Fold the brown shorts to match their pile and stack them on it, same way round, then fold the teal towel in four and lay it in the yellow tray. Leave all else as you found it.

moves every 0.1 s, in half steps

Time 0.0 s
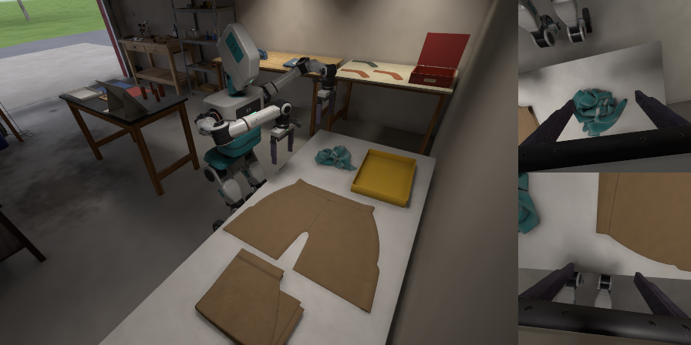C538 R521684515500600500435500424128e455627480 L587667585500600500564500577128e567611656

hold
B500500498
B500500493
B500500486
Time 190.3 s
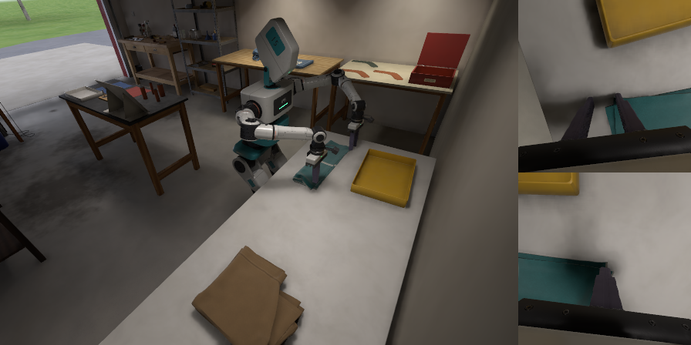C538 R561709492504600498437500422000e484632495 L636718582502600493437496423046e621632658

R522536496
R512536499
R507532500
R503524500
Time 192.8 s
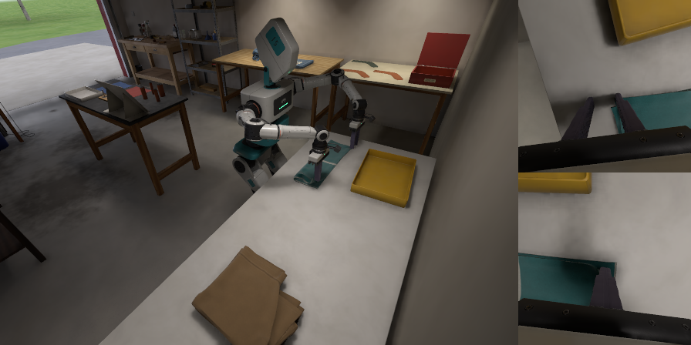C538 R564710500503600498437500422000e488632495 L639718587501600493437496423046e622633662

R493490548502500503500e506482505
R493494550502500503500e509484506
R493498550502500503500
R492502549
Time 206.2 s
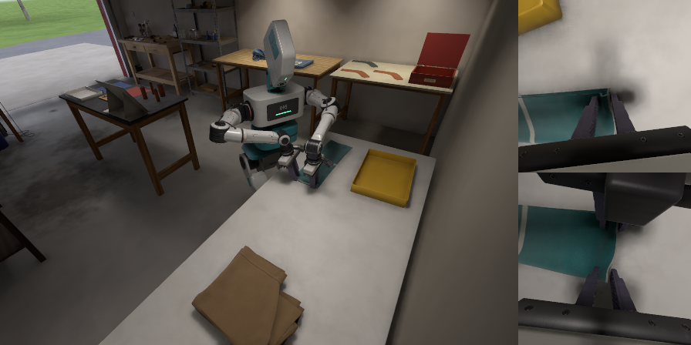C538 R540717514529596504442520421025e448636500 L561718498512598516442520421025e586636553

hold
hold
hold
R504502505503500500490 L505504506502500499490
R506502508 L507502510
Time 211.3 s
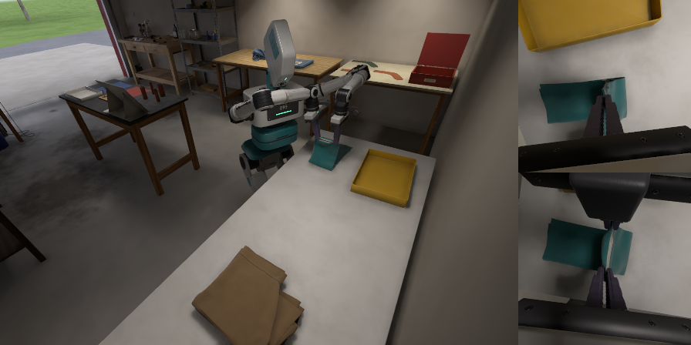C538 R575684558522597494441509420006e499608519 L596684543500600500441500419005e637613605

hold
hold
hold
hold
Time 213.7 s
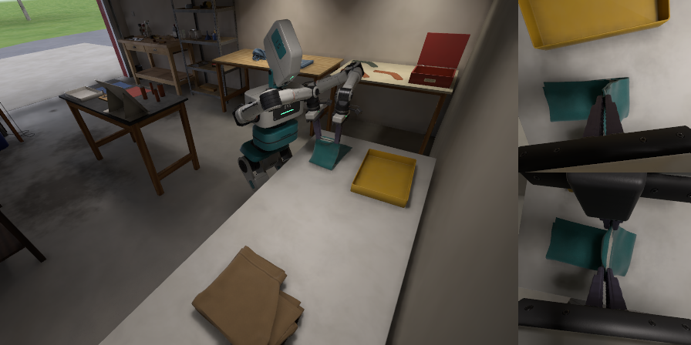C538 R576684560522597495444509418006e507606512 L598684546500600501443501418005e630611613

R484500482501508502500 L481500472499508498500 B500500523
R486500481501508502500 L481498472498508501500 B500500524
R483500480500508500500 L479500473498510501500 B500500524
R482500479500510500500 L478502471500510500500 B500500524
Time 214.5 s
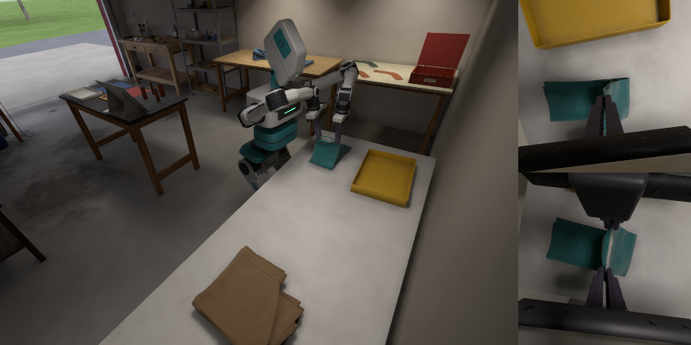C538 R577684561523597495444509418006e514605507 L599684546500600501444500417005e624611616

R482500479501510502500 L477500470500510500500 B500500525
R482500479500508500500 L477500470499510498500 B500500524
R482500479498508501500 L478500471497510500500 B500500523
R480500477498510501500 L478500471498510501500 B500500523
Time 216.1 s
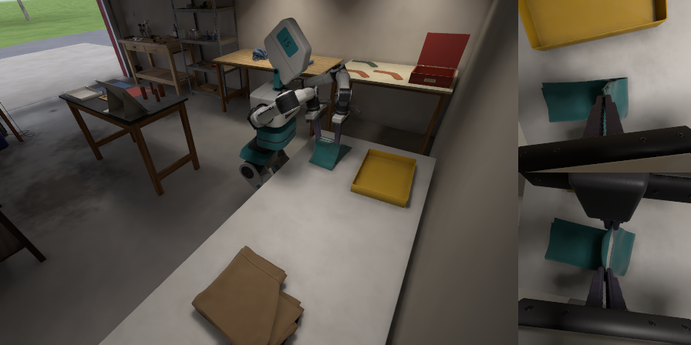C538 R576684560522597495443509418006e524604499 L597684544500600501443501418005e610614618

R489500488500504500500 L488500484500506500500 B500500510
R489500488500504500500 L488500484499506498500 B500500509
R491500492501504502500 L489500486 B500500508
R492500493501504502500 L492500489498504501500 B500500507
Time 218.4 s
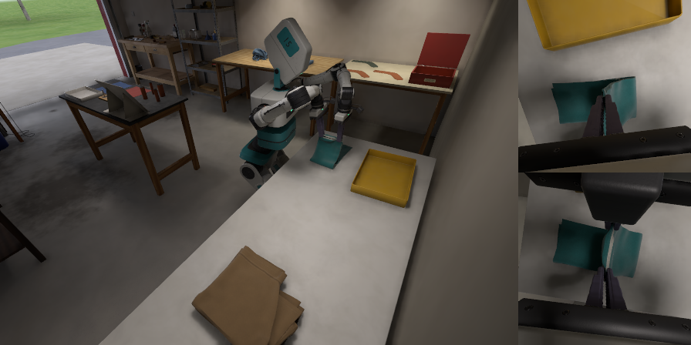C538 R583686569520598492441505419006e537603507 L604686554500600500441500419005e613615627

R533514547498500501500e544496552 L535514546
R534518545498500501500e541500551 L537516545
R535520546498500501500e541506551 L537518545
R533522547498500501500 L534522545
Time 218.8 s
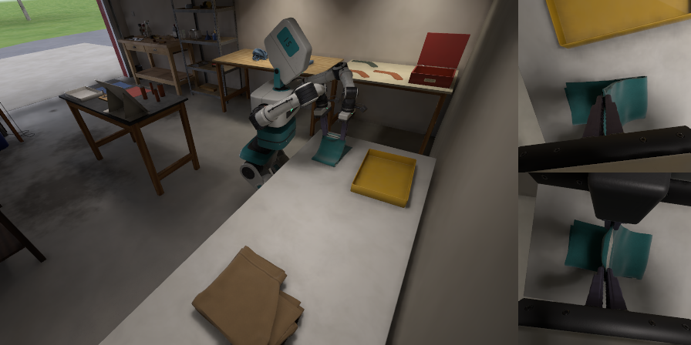C538 R591690579519598490441503419006e547604518 L612690563500600500441500419005e618616637

R531526544498500501500 L531526541
R530532540498500501500 L532532539
R529538538498500501500 L531536537
R528540537498500501500 L529540535
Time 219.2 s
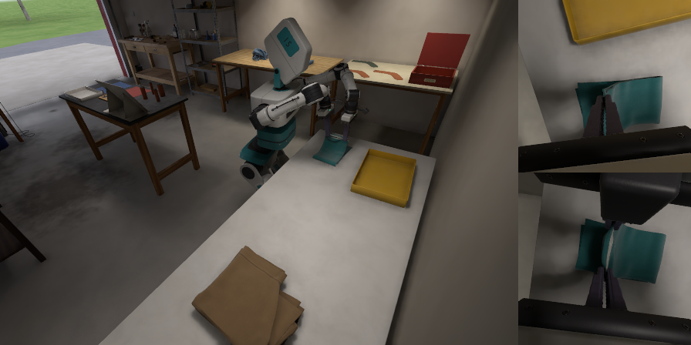C538 R598697588518598488441501419006e556608529 L619697572500600500441500419005e622620645

R525544533 L527542532
R521546532 L525544529
R517542525500500500500 L518542521
R512536519 L513536518
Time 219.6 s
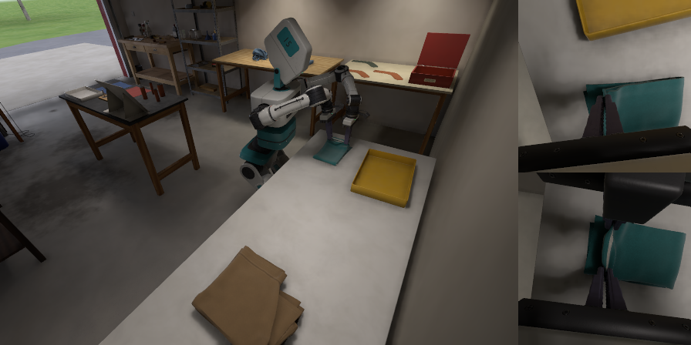C538 R603707593517598487441500420006e562614537 L624707578500600501441500419005e625625651

R508526511 L508526511
R505518506 L506516505
hold
hold
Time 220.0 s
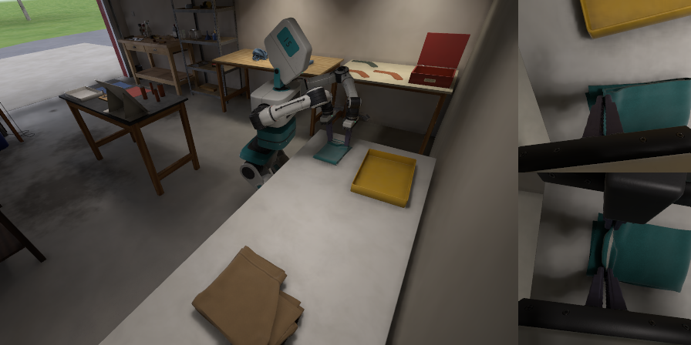C538 R604710595517598487441500419006e563616539 L625710579500600500441500419005e625627652

hold
R500506503502500503500 L501508502
R501514504504500505500 L502516503
R502516506504500505500 L504520505
R501514504 L502518503
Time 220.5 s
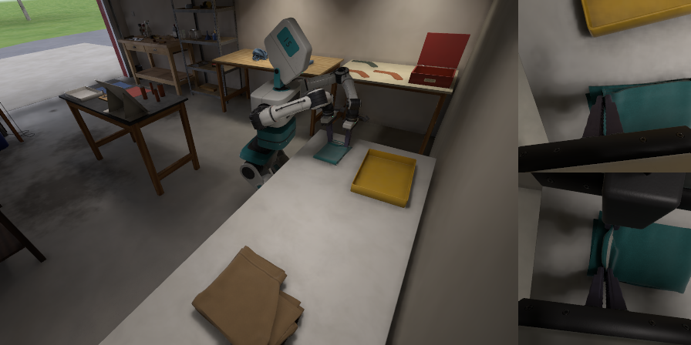C538 R604712595515598489441501419006e564619539 L625713580500600500441501419005e626628652

R500510503500500503500 L501510502
hold
hold
hold
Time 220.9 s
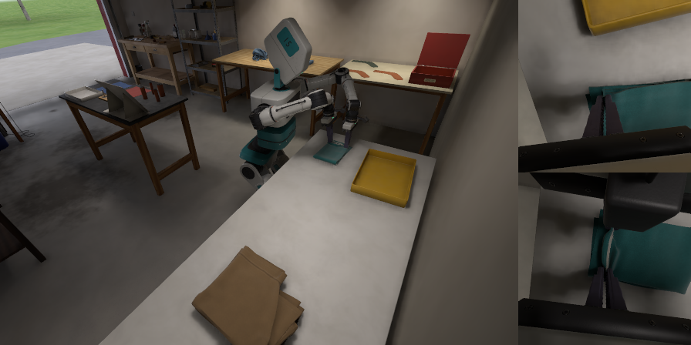C538 R604713596514598489441500420006e565620540 L625714580500600500441500419005e626628653

R500502503501498502534 L501502502498500501535
R501502504 L504502505
R504500509 L506500508500500500500
R508500514 L511500512
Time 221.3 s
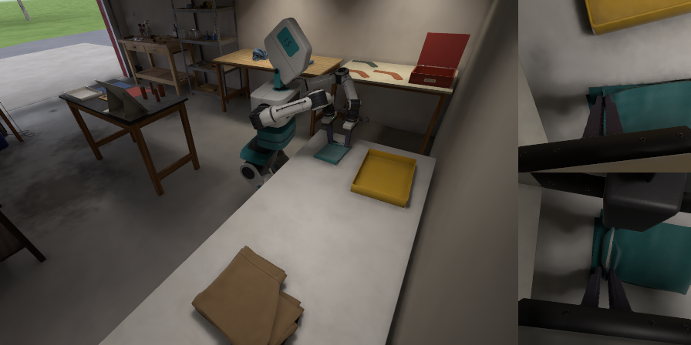C538 R605713597514599490441500419026e565620540 L626714581500600500441500419012e626629654

R511500514 L511500514
R511500512 L508502514
hold
L501500502
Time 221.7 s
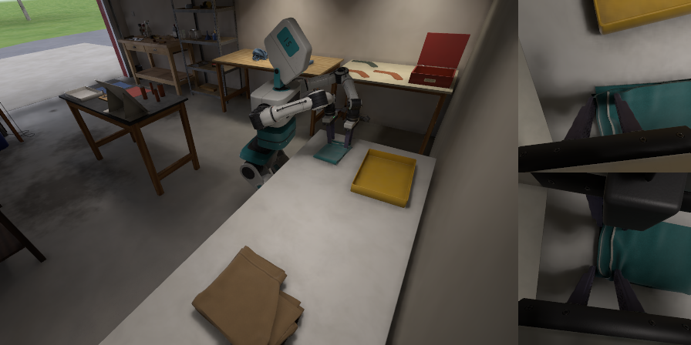C538 R606713599514599490441500419040e566621543 L628714583500600500441500419040e626629656

L500500500
hold
hold
Re502512493
R501500502e508532484 Le499492498
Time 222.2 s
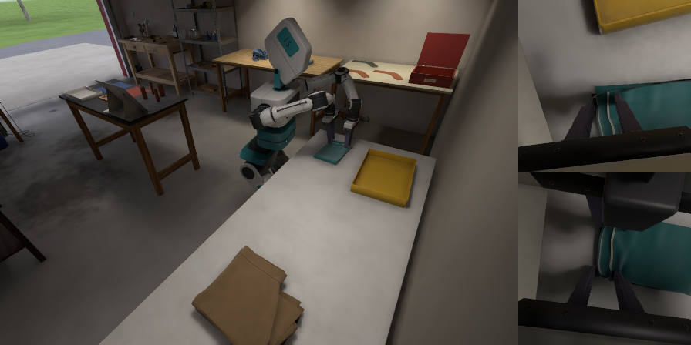C538 R606713599514599490441500419040e566622542 L628714583500600500441500419040e626629656

Re512548479
Re510550480
R502502503500502497500e508544487 L502500503
R507502510e505530496 L507500510
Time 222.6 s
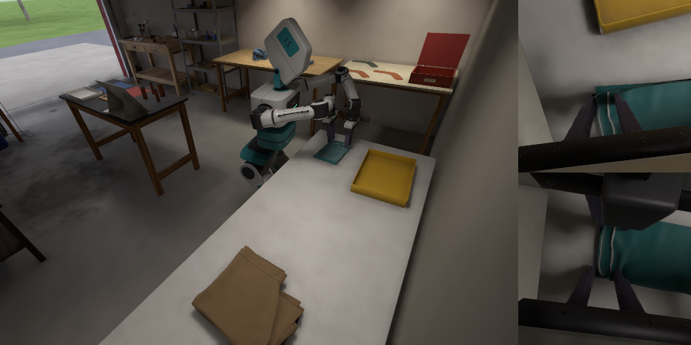C538 R607713600514598490441501419040e568632538 L628714584500600500441500419040e626628656

R513502518503500498500 L513500520
R518500527506498495500 L518502527
R521500532508500494500 L523502530
R523500533506500495500 L523500533
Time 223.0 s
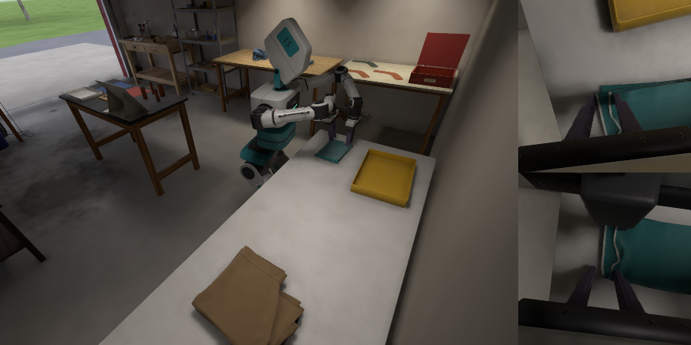C538 R611713605518598494441506420040e569635541 L633714590500600500441500419040e626629661

R523498533506500495500 L521498532
R520494530508500494500 L520494530
R515484524506500495500 L517484522
R510472513 L511472514
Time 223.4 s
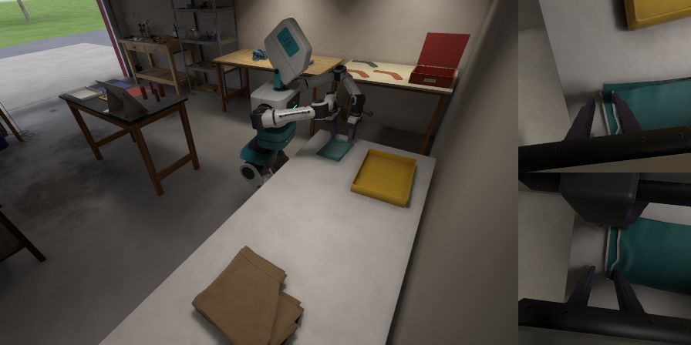C538 R615711611521598498441511420040e570635544 L637712595500600500441500419040e626629667

R502466503502500499500 L502466503
R495464494 L495464494
R493468488498500501500 L492468489
R492474486 L490474487
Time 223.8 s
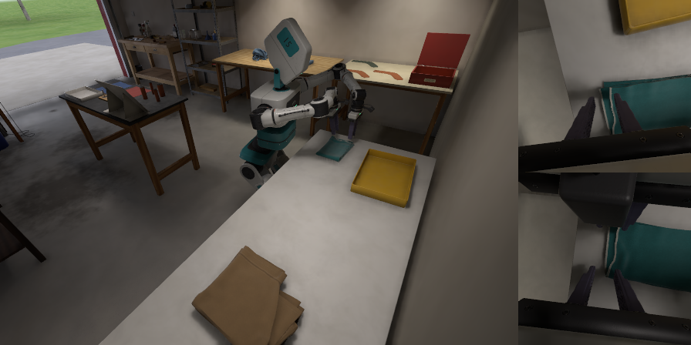C538 R614703610521598498441511420040e569632543 L636704594500600500441500419040e625626668

R490484487 L492482486
R493490490 L493490488
R496494495 L495496494
hold
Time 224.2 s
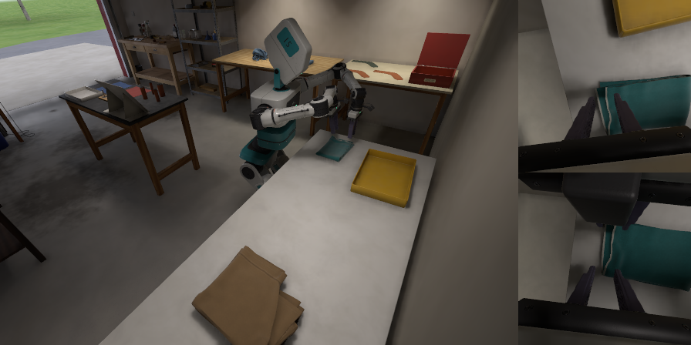C538 R613701608521598498441511420040e568630541 L634702592500600500441500419040e625624666

R500500500
L500500500
R500500500500500500524 L500500500500500500523
R494500492500502500500 L500498503500498500500
R484500479500508500500 L501498504499494498500
R474498462501514502500 L499496508499488498500
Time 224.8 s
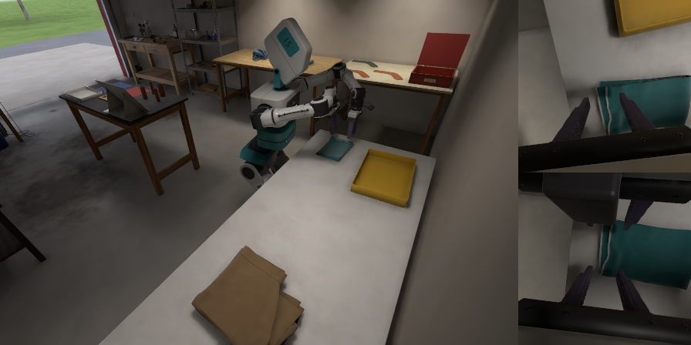C538 R611701606521598498439511421062e567629539 L634702592500600500443500418063e625624666

R462496446501522502500 L498494511499484498500e495488514
R453496435500528500500 L497494512499480498500
R452498433500530500500 L494494512499478498500
R456500438501532502500 L492498513498474497500
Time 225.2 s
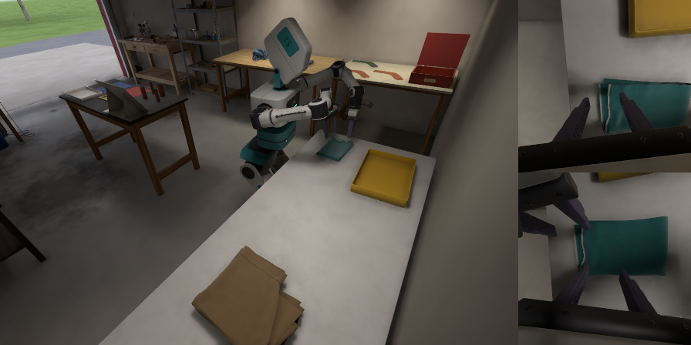C538 R602701593520598495425512435064e563626526 L633701595502600499455500411063e624622670

R459500446501534502500 L488498511496472498500
R464500452503536500500 L486498511496468498500
R469500459503536498500 L484500509496466498500
R473502465503536498500 L482500506493466498500
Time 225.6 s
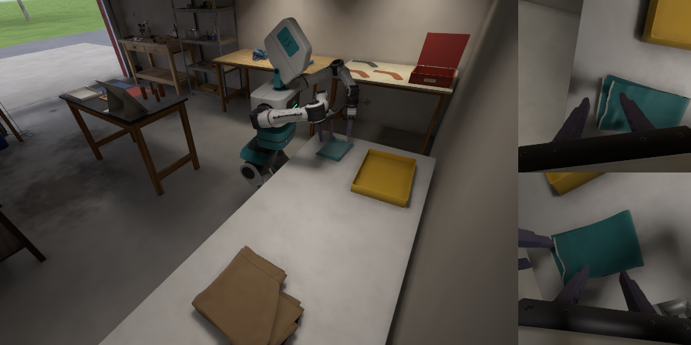C538 R593700583520598492411514457064e558625517 L631701597504600496478497403063e623621674

R474502469503534498500 L482500506493466498500
R475502471503534498500 L480502507494464499500
R478502471503536498500 L480504507496464498500
R479502473503536498500 L479502508495466496500e491488512
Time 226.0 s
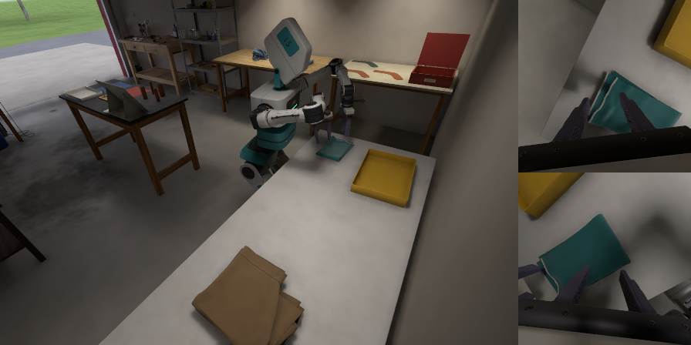C538 R588701576520598490403518483064e554624512 L627701599508599493505493400063e622620678

R480502477503534498500 L479502508493466498500e490486513
R484502479503534498500 L479502508494464499500
R488504484503536498500 L478504507494464499500
R489504486505534496500 L478504507493466498500
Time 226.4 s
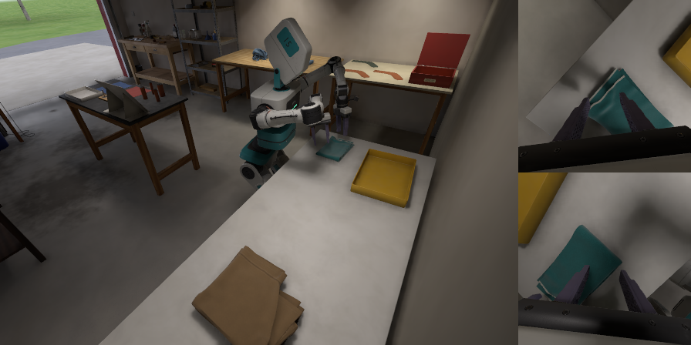C538 R584702572519597487403520510064e552623509 L622702601512599491531488406063e620618680

R492504489505532496500 L479504508493466498500
R494506489505532494500 L477506510492466499500
R494510489505532494500 L479510508490466500500
R494510492505532494500 L479512508490466500500
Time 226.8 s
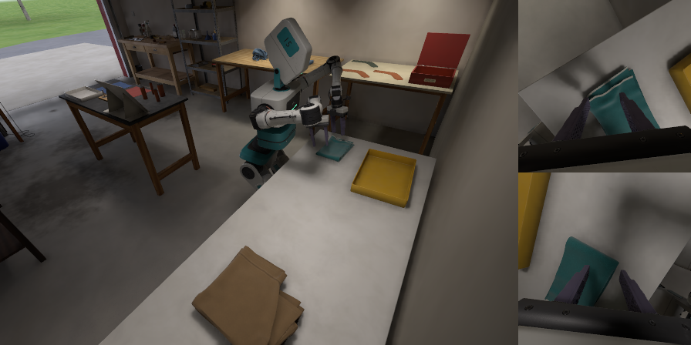C538 R582703569520597486409523534064e551623507 L617703603516598488554481418063e619618683

R495512494505532494500 L477512510492466499500
R496512495504528495500 L479510508492468499500
R498510497505524496500 L482510506492472499500e497494500
R499508498503520498500 L486508505494480499500
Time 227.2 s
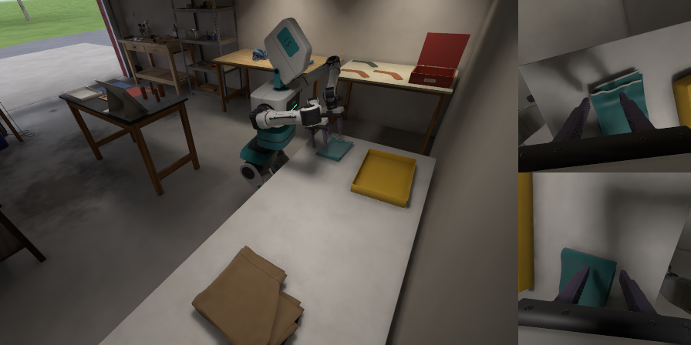C538 R582705568521597485420525554064e551624507 L613705605520597485571475435063e618618684

R502506499503514498500 L490506503497486500500
R500504500 L494504502498492501500
R500502500500502500500
hold
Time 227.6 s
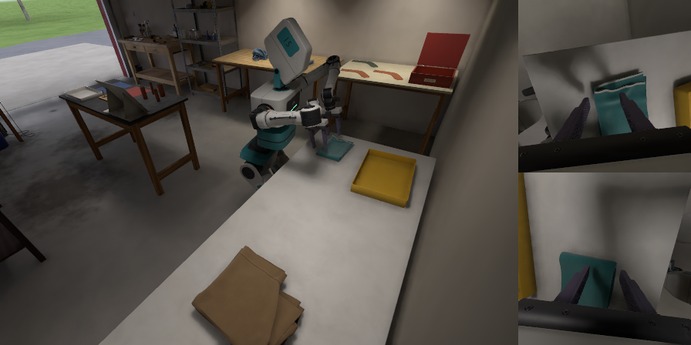C538 R582706568521597485424526560064e551625507 L611706605521597485576474440063e619618683

hold
hold
R500506500 L499508498
R500516500 L499516498
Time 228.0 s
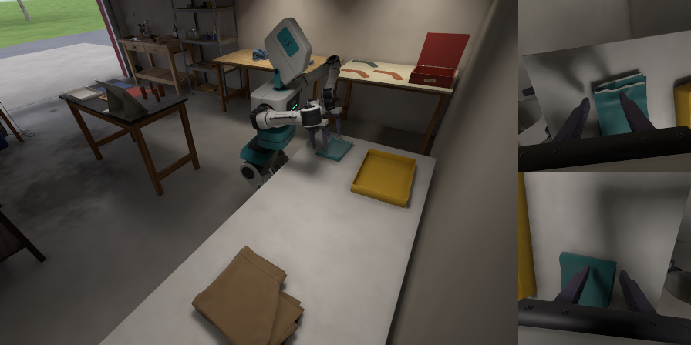C538 R582707568521597485424526560064e551625507 L611707605521597485576475440063e619618683

R500528500e505508504 L498528497
R500534500 L496534495
R500532500 L495534496e521550494
R500530500 L498528497e524578509
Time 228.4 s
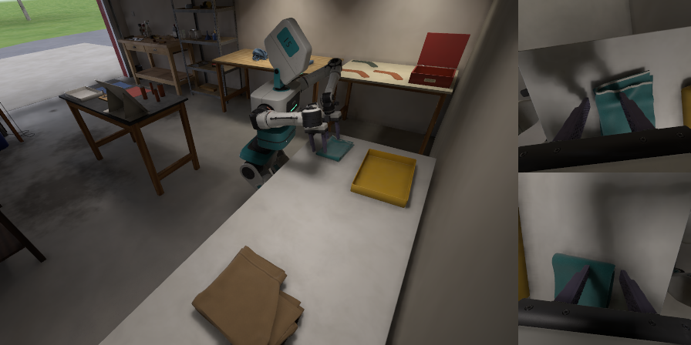C538 R582713568521597485424526560064e553628508 L610713604521597485576475440063e622624681

R500522500 L499522498e517566510
R500514500 L502514499
L500506497499500498500
hold
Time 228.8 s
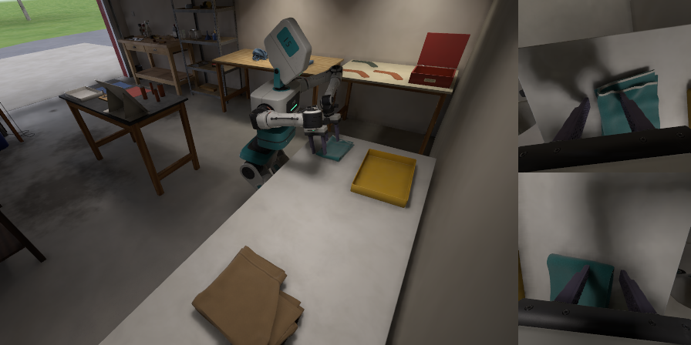C538 R582716568521597485424526560064e554630508 L610716604521597485576474440063e624632681

R500504500
hold
R502504499500500500488 L502504499500498500489
R505506496 L506506495
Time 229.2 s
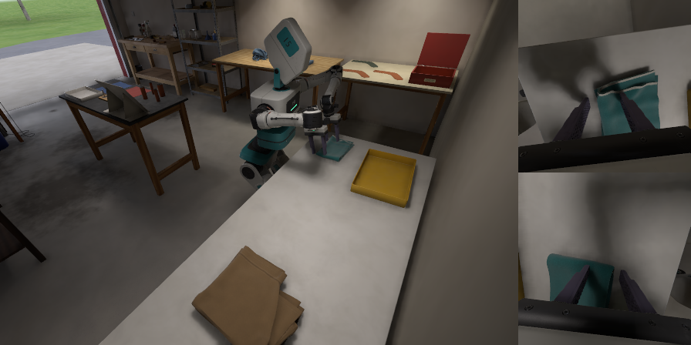C538 R582716568520597485424525560064e554630508 L610716604520597486576475440063e624632681

R508506494 L510506493499500498500
R510506493 L510506493
hold
L503504498
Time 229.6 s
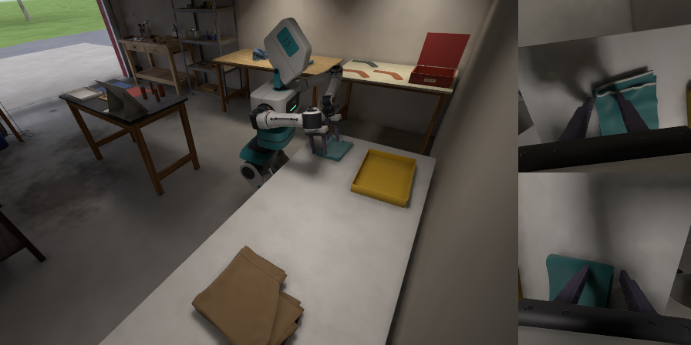C538 R583717567520597485424525560054e553630507 L611717604521597485576475440052e624632681

hold
hold
hold
R506504495497500492490 L507504492495500494487e505540506
R510504493493500488490 L510504490492500489500e506572518
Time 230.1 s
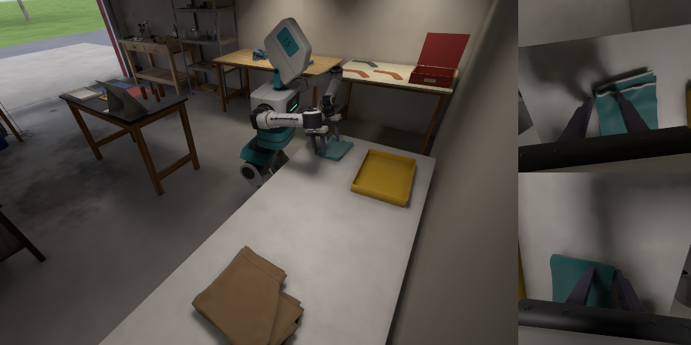C538 R583717567523596484424528559042e553630508 L611717603522596485575473440053e625636681

R508502494494500492497 L513506490e503554510
hold
L503506498499500498500
L502504499
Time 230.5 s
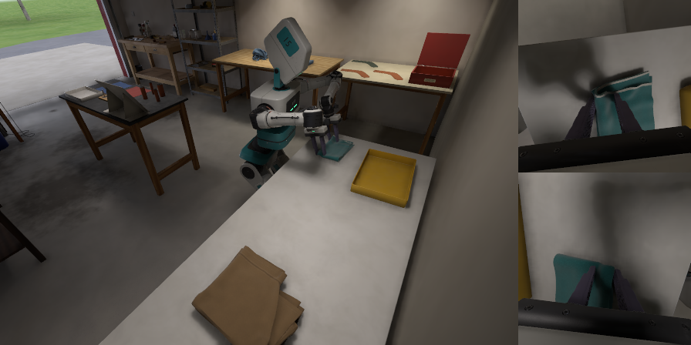C538 R584717566525595482425531559039e554629509 L612717602525595482574469441040e625642683

hold
hold
R506502495496500495490 L506504495496500495490e500512503
R512502493494500492500 L512502493494500492490e499524508
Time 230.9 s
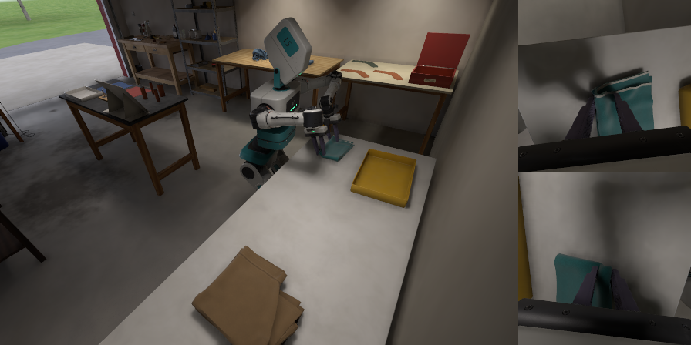C538 R584717566527594480426533558029e554629509 L612717602526595481574467441040e625643683

R509500496496500495497 L512502493495498494490e500520503
L506504495
L500504497499500498497
hold
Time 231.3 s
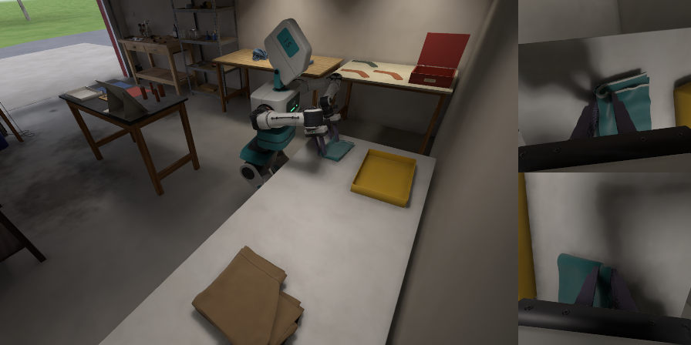C538 R586717565529593479427536558027e554629510 L614717601529593479573464442030e625645684

hold
L500502500501500502507
hold
hold
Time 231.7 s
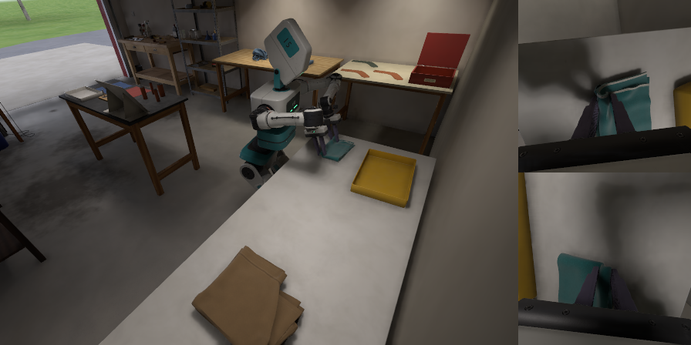C538 R586717565529593479427536558027e554629510 L614717601529593479573464442027e625645684

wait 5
R499504498
hold
hold
R506500495500500500490 L508498497500500500490
